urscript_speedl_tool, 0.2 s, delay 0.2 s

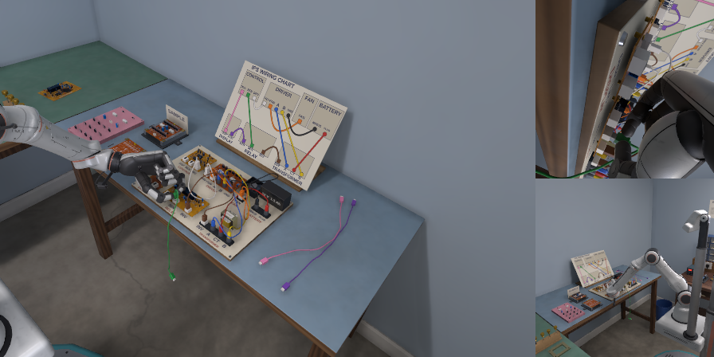R -189 847 835, 74 29 -61, 63 1 77, 0, tips 25 52 154, 26 81 156, 9 64 89, -14 61 79, -31 60 72. Base. Camera 1719, 7 66 74, 99 -11 0

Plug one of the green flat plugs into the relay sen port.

speedl(in_tool([0.000, 0.000, 0.000, 0.00, 0.00, 0.00]), a=5)
rq_move(255)
set_thumb([0.004, 0.016, -0.005])
set_index([0.004, -0.015, -0.010])
set_middle([0.000, 0.000, 0.000])
set_ring([0.000, 0.000, 0.000])
set_little([0.000, 0.000, 0.000])
set_base([0.000, 0.000, 0.00])
